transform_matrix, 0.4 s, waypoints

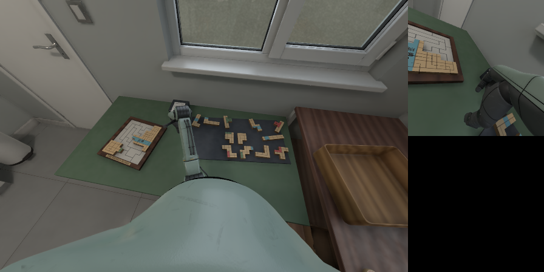R 643 268 73, 0 2 -100, 80 59 1, 41, tips 20 15 149, 20 97 150, 8 53 89, -13 48 80. Base. Camera 102 9 781, 57 7 -82, 13 -99 0
matrix: -0.594 0.805 -0.003 0.643 0.804 0.594 0.017 0.268 0.015 0.008 -1.000 0.073; gripper: 0.041; thumb: 0.020 0.015 0.149; index: 0.020 0.097 0.150; middle: 0.008 0.053 0.089; ring: -0.013 0.048 0.080
base: 0.000 0.000 0.000

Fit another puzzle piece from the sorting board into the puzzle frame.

matrix: -0.159 0.987 -0.002 0.642 0.987 0.159 0.009 0.169 0.010 0.000 -1.000 0.072; ring: -0.013 0.048 0.079
